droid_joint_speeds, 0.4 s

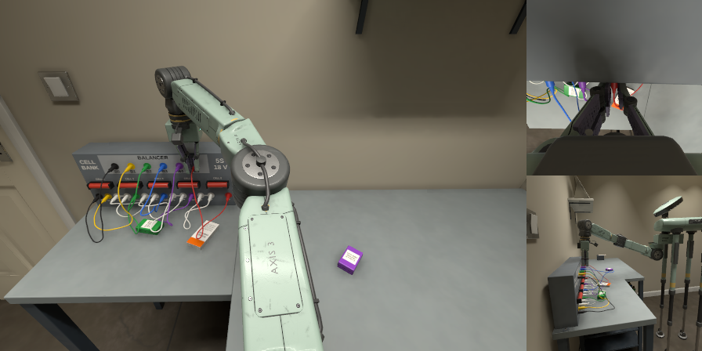R joints -14 110 -86 43 99 -105 41, 760 397 183, 6 2 -100, 31 -95 0, 10. Torso joints 566. Base. Camera 242 24 518, 82 23 -53, 27 -96 0

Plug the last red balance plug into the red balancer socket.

[0.01, 0.01, 0.01, 0.03, 0.00, -0.01, 0.01, 0.79, 0.000, 0.000, 0.000, 0.000]
